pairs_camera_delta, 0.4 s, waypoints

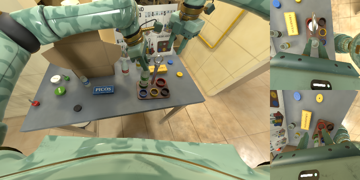R 181 -191 413, -1 51 86, 57 71 -41, 46. L 50 -111 414, 40 53 74, -19 84 -50, 23. Base. Camera 470, 0 -51 -86

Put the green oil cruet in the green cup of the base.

R: position x=+0 y=+0 z=+0 | L: position x=+0 y=+1 z=+4 rotation rx=+0.1 ry=+0.0 rz=+0.0 grip=-23 | base forward=+0 left=+0 turn_left=+0.0
